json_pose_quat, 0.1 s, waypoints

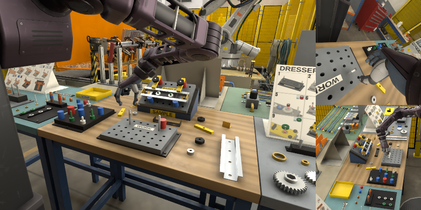R 388 -44 111, -1 1 -100, -50 87 2, 41, tips 13 13 104, 20 66 105, 5 66 105, -8 34 55, -18 33 50. Base. Camera -230 -433 366, 87 36 -34, 39 -92 2
{"arm": {"position": [0.388, -0.044, 0.111], "rotation": [0.005, 0.256, -0.967, -0.007], "gripper": 0.041, "thumb": [0.013, 0.013, 0.104], "index": [0.020, 0.066, 0.105], "middle": [0.005, 0.066, 0.105], "ring": [-0.008, 0.034, 0.055], "little": [-0.018, 0.033, 0.050]}, "base": [0.000, 0.000, 0.000]}

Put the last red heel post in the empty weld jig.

{"arm": {"position": [0.381, 0.015, 0.110], "rotation": [0.003, 0.256, -0.967, -0.009], "middle": [0.005, 0.067, 0.105]}, "base": [0.001, 0.001, 0.001]}
